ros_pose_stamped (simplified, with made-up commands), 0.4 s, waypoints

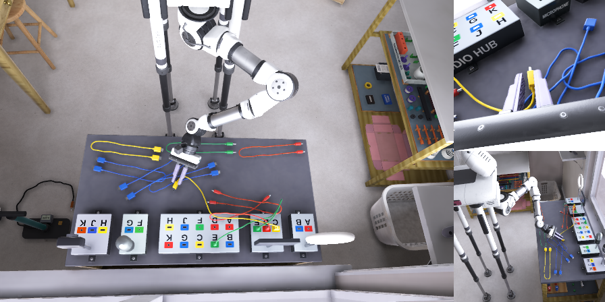R 682 -98 815, 77 -37 -53, -43 -90 -1, 16. Base. Camera 1049 -52 1980, -38 13 -92, 8 99 10
pose: {position: {x: 0.6820, y: -0.0976, z: 0.8151}, orientation: {x: 0.852, y: -0.197, z: 0.474, w: 0.105}}
gripper: {position: 0.0156}
base: {forward: 0.0000, left: 0.0000, turn_left: 0.000}

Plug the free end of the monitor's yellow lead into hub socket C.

pose: {position: {x: 0.6888, y: -0.1019, z: 0.7995}, orientation: {x: 0.850, y: -0.202, z: 0.474, w: 0.108}}
base: {forward: 0.0001, left: -0.0001, turn_left: 0.000}
